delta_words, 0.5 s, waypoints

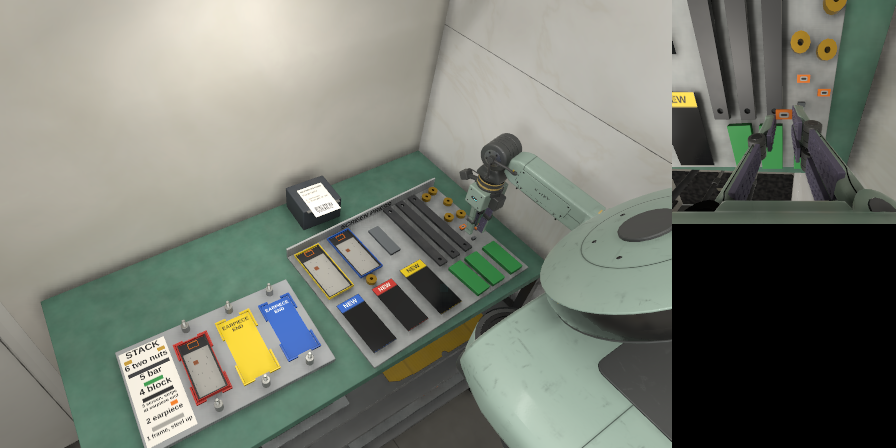R 401 932 875, 0 100 1, 82 0 57, 20. Base. Camera 1021, 3 73 68, 100 -4 0

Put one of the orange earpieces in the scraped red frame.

R left 177 up 13 near 87 cw 1 close 2 B500500500
